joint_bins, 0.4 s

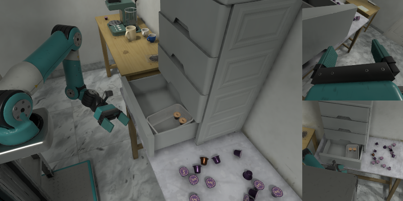R joints -54 77 124 69 20 -92, 544 -66 82, 46 -87 -20, -73 -50 47, 94. Torso joints 690. Camera 477 -636 748, 26 68 -69, 93 -36 0

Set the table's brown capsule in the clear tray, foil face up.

161 73 136 115 155 104 203 128
